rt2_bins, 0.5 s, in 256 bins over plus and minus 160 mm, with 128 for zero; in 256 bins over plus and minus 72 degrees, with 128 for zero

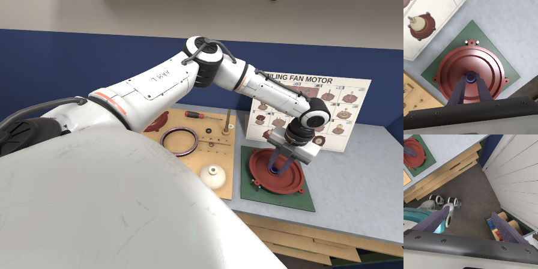R 272 -379 430, 0 0 -100, 0 -100 0, 128. L 525 106 40, 0 0 -100, 6 -100 0, 30. Base. Head 49 46. Camera 123 61 528, 45 53 -72, 76 -65 0

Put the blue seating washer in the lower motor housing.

0 128 128 128 128 128 128 0 127 131 132 128 128 128 166 128 128 128 128 128
